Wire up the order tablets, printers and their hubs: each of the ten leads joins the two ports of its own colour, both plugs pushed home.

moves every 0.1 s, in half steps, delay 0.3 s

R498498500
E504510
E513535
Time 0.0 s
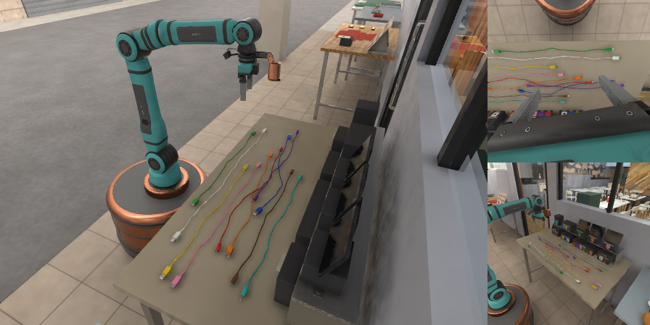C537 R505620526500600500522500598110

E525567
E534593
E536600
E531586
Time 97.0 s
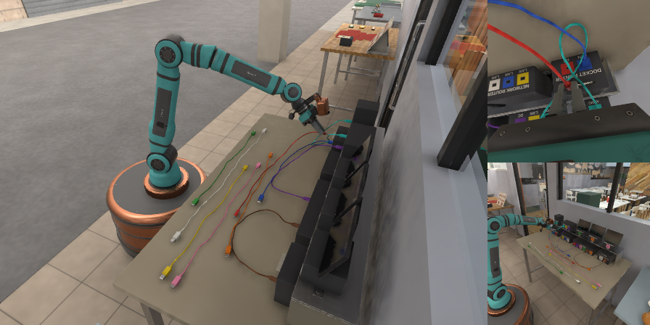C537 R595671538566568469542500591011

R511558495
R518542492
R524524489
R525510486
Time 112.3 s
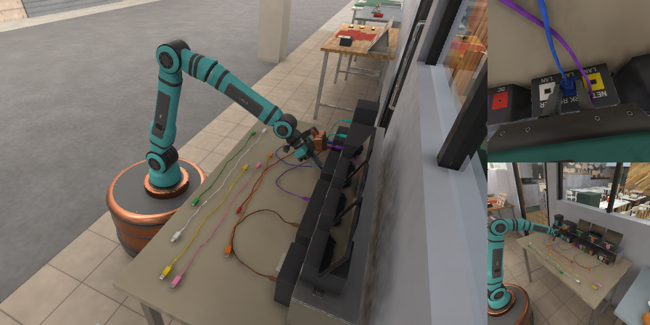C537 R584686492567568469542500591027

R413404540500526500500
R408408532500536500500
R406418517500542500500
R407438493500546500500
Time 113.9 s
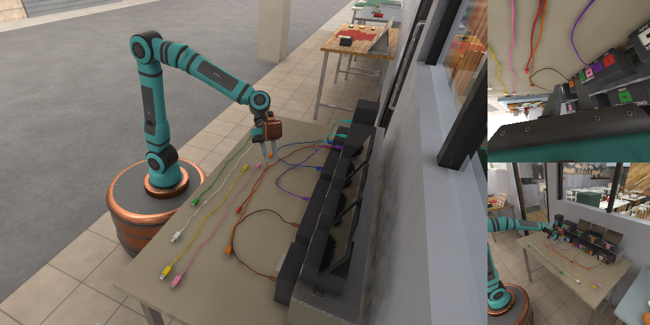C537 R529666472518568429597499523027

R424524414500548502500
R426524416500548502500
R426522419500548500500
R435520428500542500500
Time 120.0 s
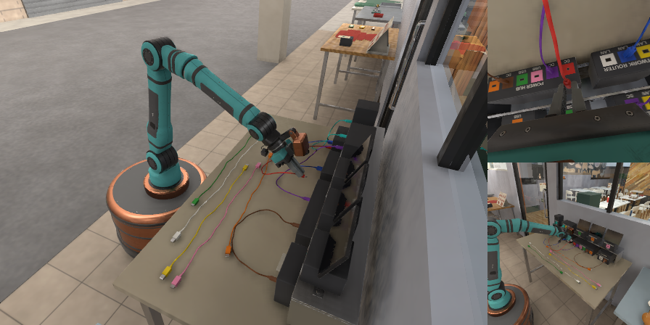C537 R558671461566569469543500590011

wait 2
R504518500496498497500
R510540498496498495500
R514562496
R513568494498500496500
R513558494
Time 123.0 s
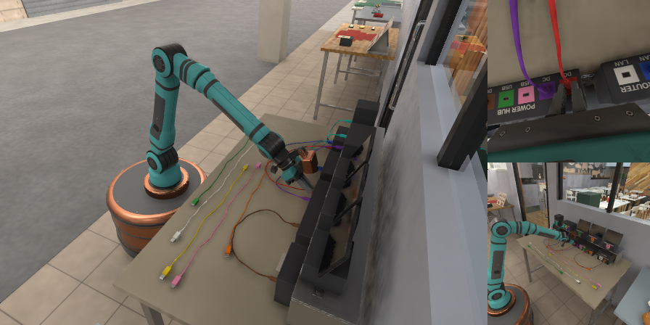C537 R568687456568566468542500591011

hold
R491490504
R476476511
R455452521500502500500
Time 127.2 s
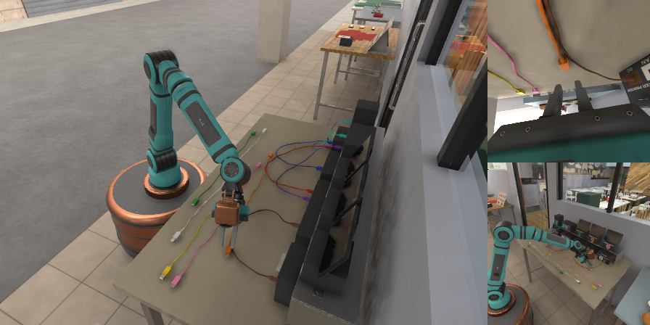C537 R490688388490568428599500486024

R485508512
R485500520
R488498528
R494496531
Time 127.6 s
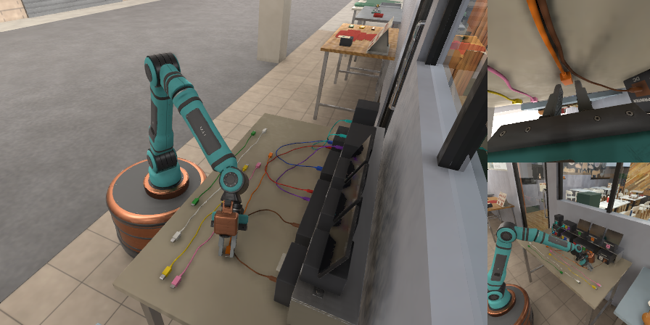C537 R489694387490568427599500486024

R498496533
R501496522
hold
R501498504
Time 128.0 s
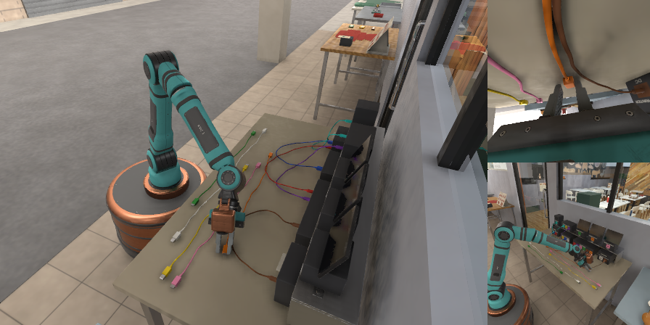C537 R487695392490568427599499486024

hold
hold
hold
R498496502
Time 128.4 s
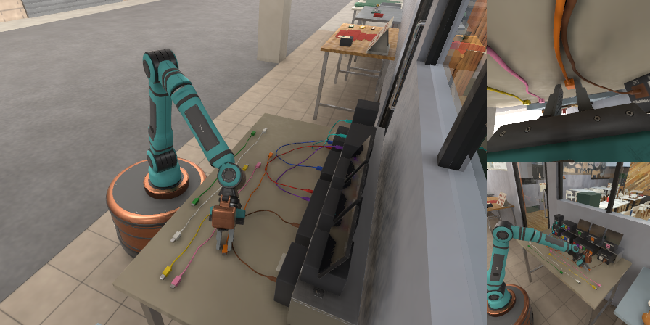C537 R487695394490568427599500486024

hold
R499494504
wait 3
R498498500500500500476
hold
hold
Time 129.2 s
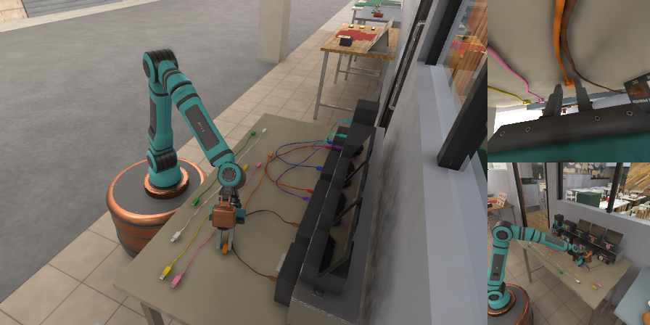C537 R488694394490568427599500486024

hold
R500494502
R500476502500496500500
R503454504500492500500
R513436510500480500500
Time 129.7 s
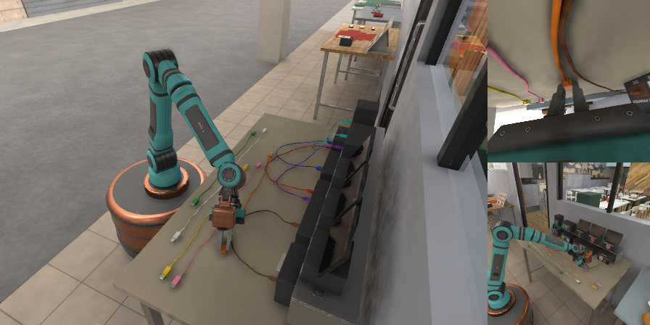C537 R487694394490568428599500486015

R526432515500468500500
R536440519500458500500
R541450519498456498500
R543460522498454498500
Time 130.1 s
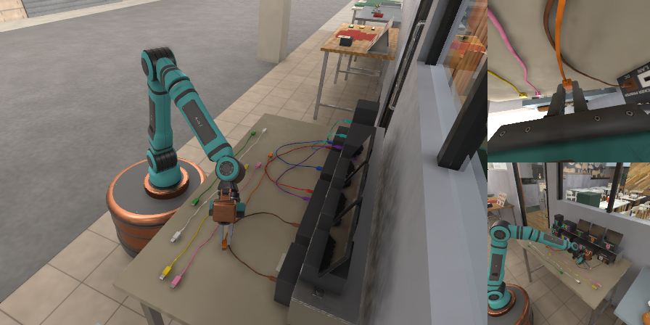C537 R490686395498568427600500497015

R544464521500454498500
R543462522500454500500
R542464521500456500500
R545468523500454500500
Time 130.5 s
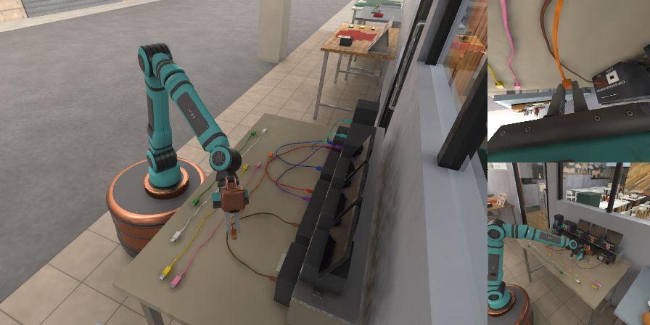C537 R498678398518568429597500525015

R547474523501454498500
R548478524499454497500
R549482527498454499500
R551486528500454500500
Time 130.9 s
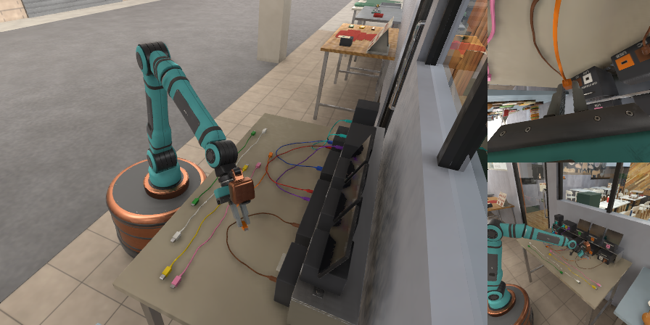C537 R505673402534568436588500547015

R552490528500454500500
R552496526501454499500
R555498525501454499500
R564496517500456500500
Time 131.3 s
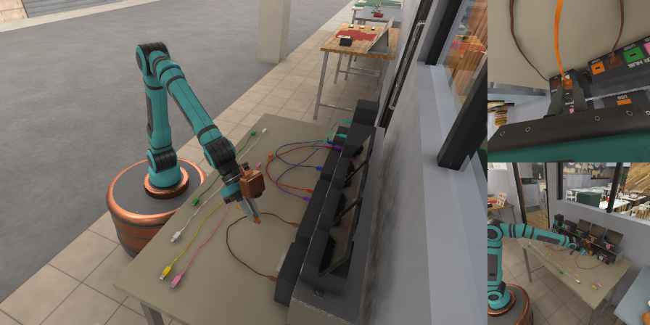C537 R515671406552568449569500572015

R573496509500462500500
R569498497499474498500
R556498490
R532496493
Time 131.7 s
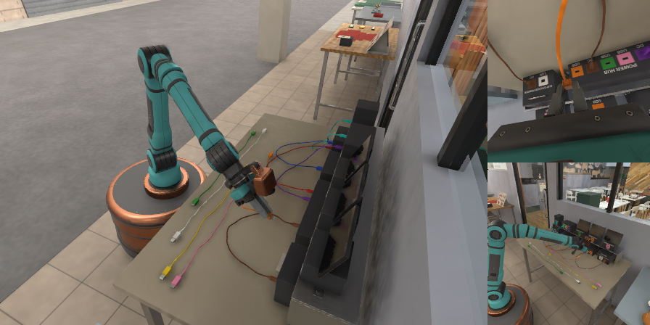C537 R526671409564568465548500588015

R514494498500498500500
R501496502
hold
hold
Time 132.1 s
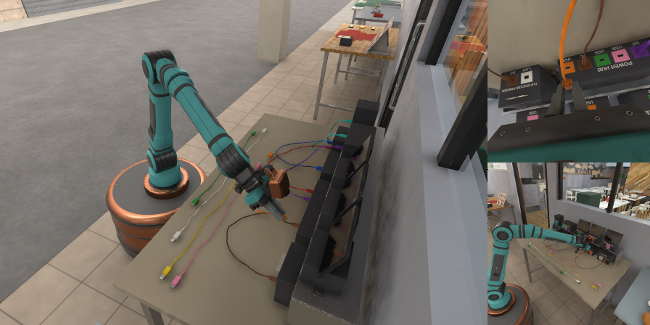C537 R534671408566568469543500590015

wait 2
R504520498
R511544495499500498500
R516566492
R516568492
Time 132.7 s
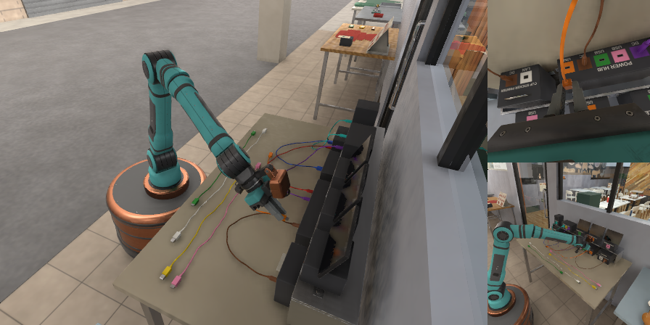C537 R534671408566568469542500591015

R514554496
R514540496
R514522496
R515508493
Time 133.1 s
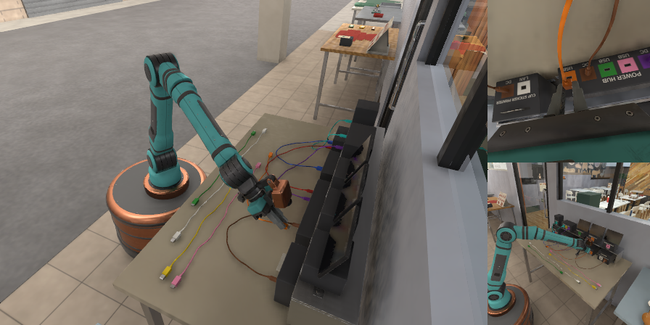C537 R536681406567568469542500591015

R518500492
R523498492
R524498491
R523496492
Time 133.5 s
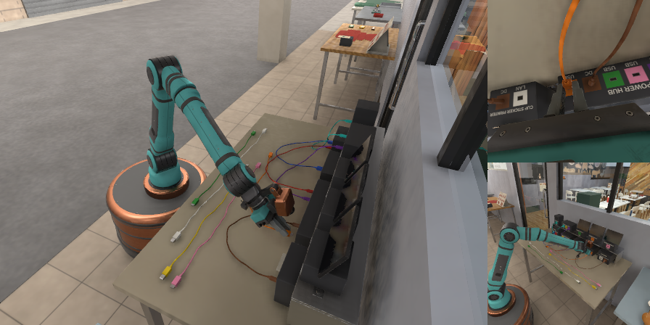C537 R539687405567568469542500591015

R521496493
R522496490
R520496491
hold
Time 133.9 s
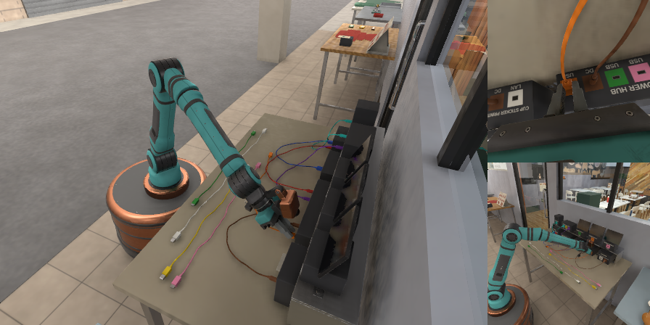C537 R542687403566568469542500591015

R504496498
R496496502
R495496503
hold
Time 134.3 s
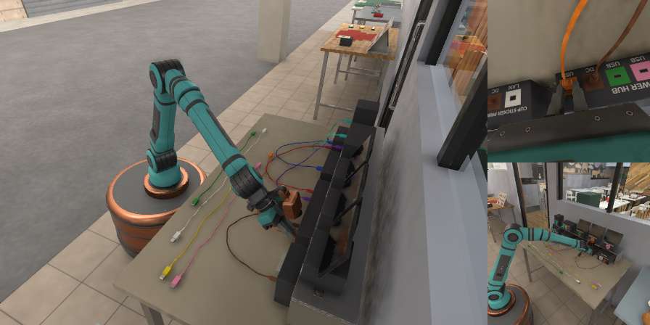C537 R544687403566569470542499591014

hold
hold
hold
hold
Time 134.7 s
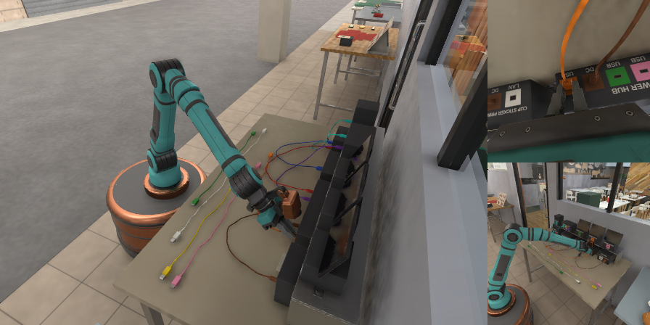C537 R544687403567568469542500591014

hold
R497496503500500500512
hold
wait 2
R492488506
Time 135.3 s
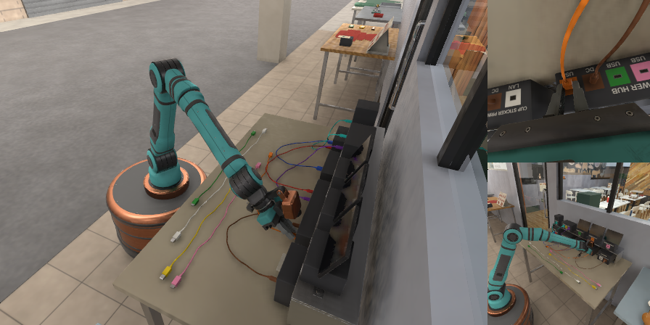C537 R543687403567568469542500591026

R477474513
R455450523498498501500
R434428533498490501500
R421412539500480500500
R413404541500470500500
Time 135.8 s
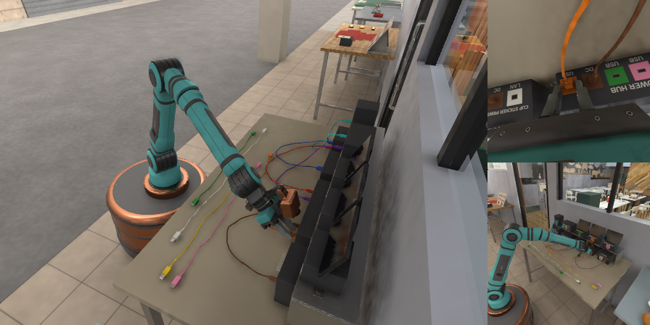C537 R542686404567568469542500591026

R420408547500462500500
R426418555500458500500
R444434568500454500500
R463452577500454500500
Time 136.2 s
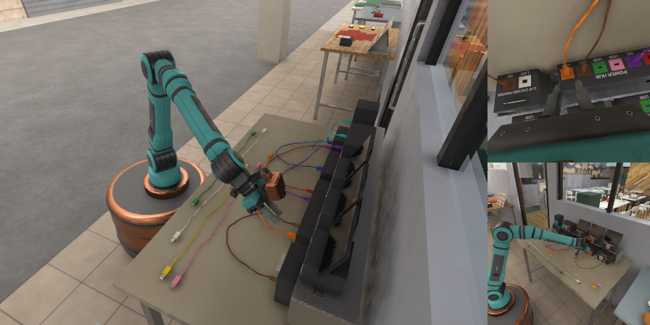C537 R529672410569568476533500594026

R484472587502452502500
R500490594502452502500
R510500600502452500500
R514504601500452500500
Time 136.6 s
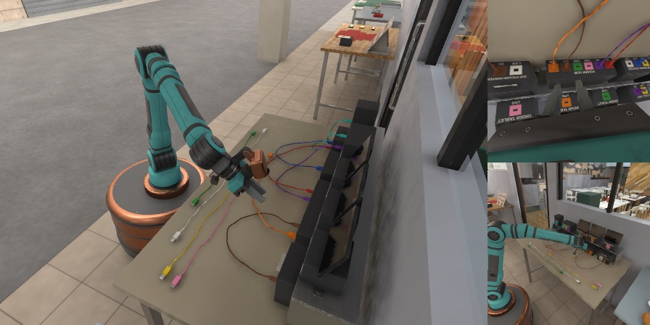C537 R519660421573568494507501600026

R515504601500452500500
R514506602500452500500
R515508603502452501500
R514508602502452501500
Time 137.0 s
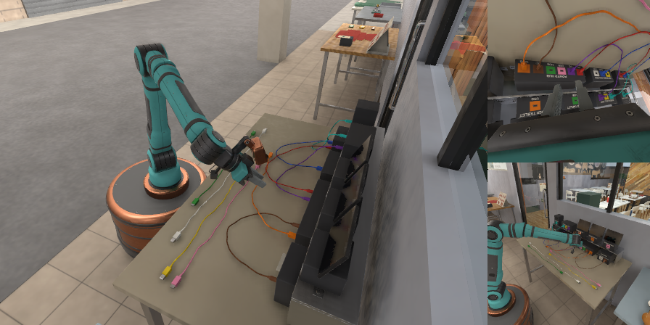C537 R519659437572568516478501598026

R516506603502452501500
R515506603502452501500
R515506604500452500500
R514506602500452500500
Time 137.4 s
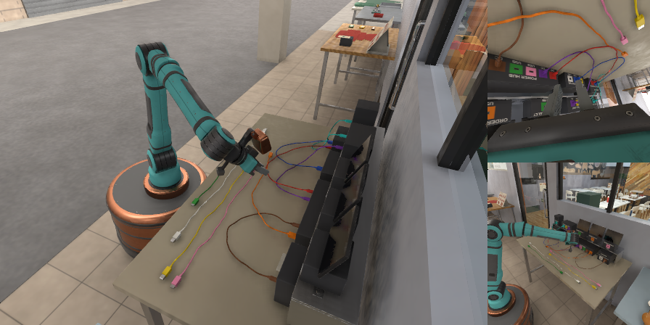C537 R522660455564568535451501587026

R514506604500454500500
R515506602501454501500
R515506602501452502500
R514506601501452502500
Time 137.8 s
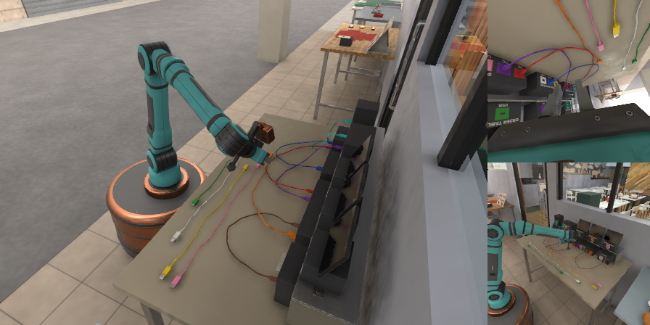C537 R525662473551568552428501569026

R513506600500454500500
R513506599502454499500
R511504587502460499500
R510504566501468502500
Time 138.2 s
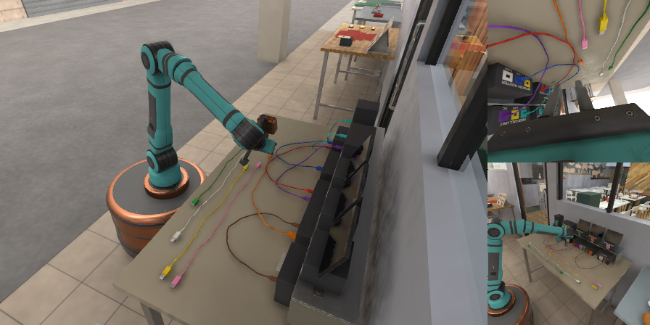C537 R528663491534569564411500546026

R505500542500480500500
hold
hold
R498498502
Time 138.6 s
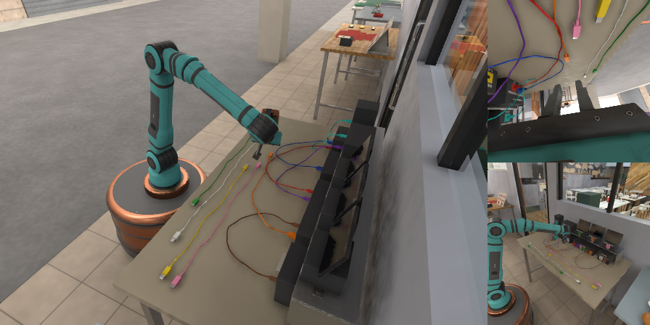C537 R530665507515569571402500521026

hold
hold
hold
hold
R503510514500502500500
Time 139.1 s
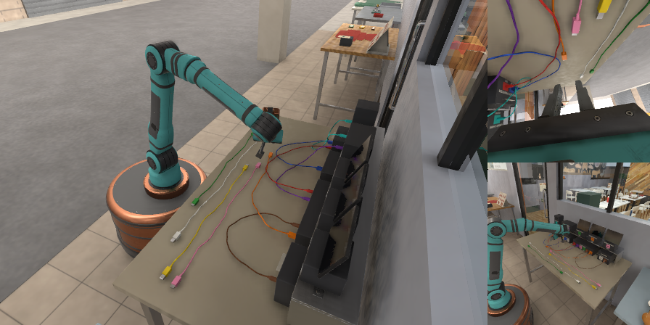C537 R530665509514568572402501518026

R505526526500504500500
R510548545500508500500
R514564558500510500500
R516576568500512502500
R515580568500512500500
R513584561500510500500
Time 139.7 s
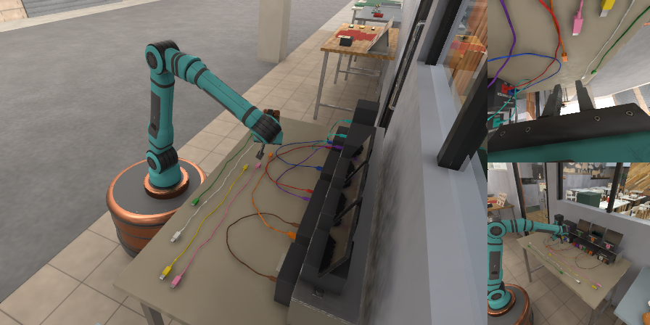C537 R531669512515568572402500521026

R508582547500508500500
R506570529
R503550516
R500526506
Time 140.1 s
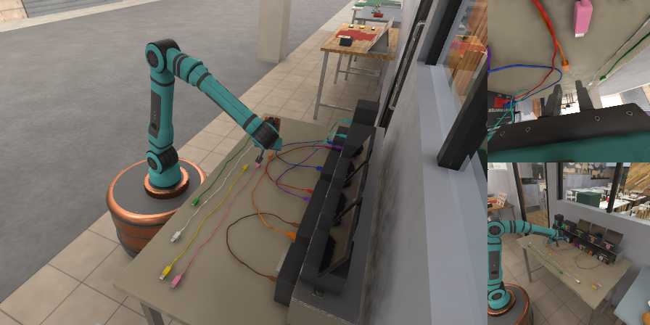C537 R534684524520568571404500527026

hold
hold
hold
R499498502498502501473
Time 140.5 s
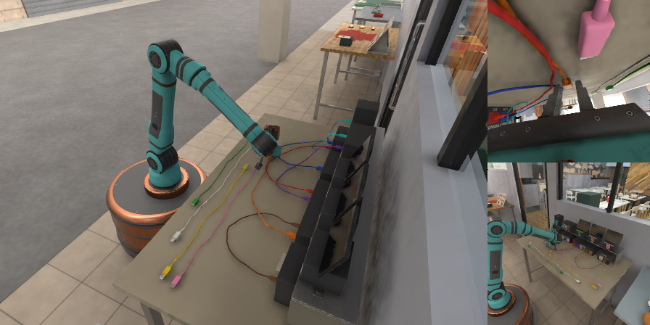C537 R535694528521568570404499529026

hold
hold
hold
R498494501
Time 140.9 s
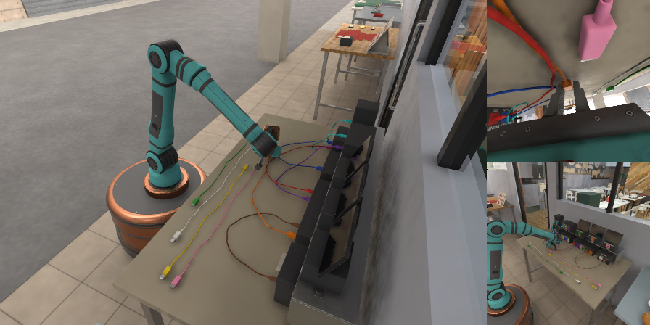C537 R535695528521568570405499530015

R496476499
R488454495499506498500
R463438482499518498500
R434434464500530500500
R411442447500538500500
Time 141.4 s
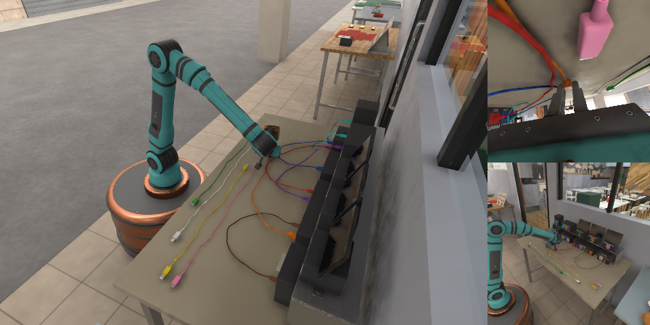C537 R535694528522568570405499530015

R407452437500544500500
R424456426500546500500
R446456415498546501500
R478452404498546501500
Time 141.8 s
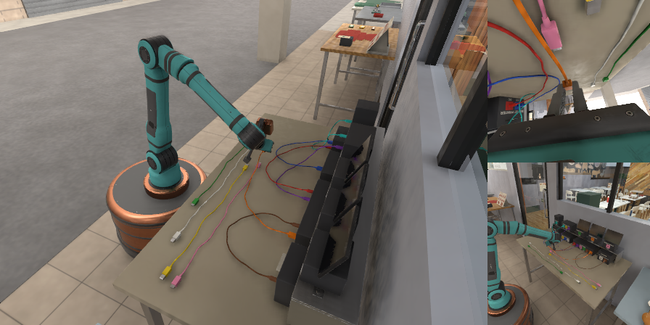C537 R526683522532568566410500544015

R504448392498548501500
R522444388500548500500
R530442383499548499500
R532440381498548499500
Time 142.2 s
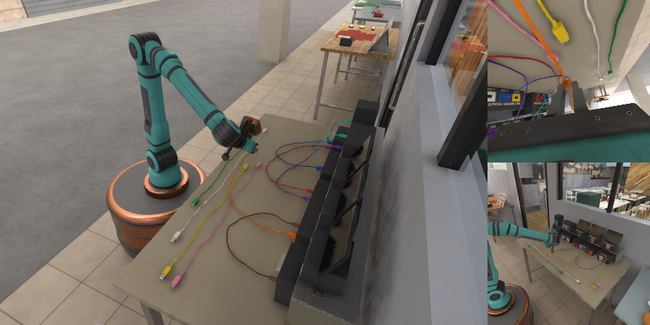C537 R515675507549568554426500568015

R532440381498548499500
R534440380498548499500
R535442381498548499500
R533440382498548499500
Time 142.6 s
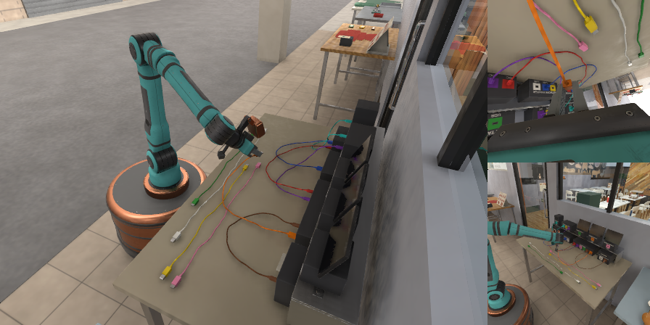C537 R520664484564568535452499588015

R532440382498548499500
R534442381498548500500
R535446380498548500500
R538454379498548500500
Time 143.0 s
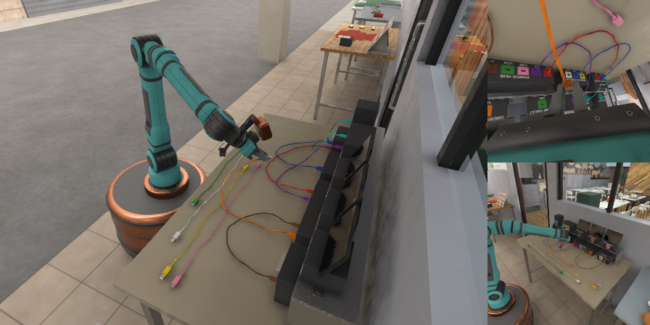C537 R525655465571568518476499597015

R541462379498548500500
R546474380498548498500
R551484379496546499500
R562492384496542499500
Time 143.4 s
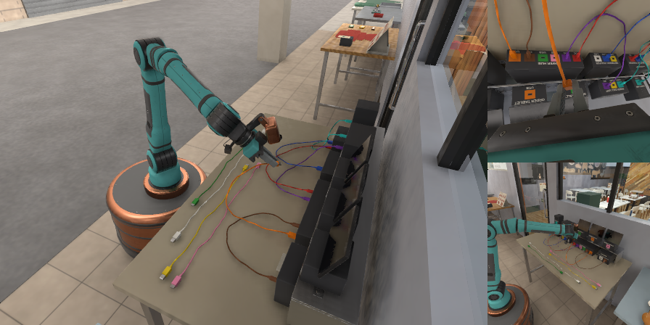C537 R531645440572569494509499600015

R571494395498536501500
R569496423498524501500
R557496453
R535496480
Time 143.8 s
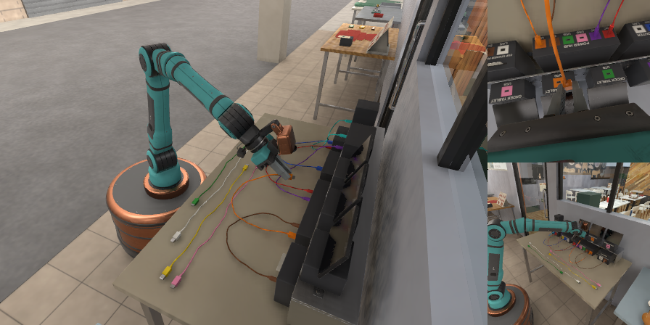C537 R541643419568569474535500594015

hold
R504496500499500498500
hold
hold
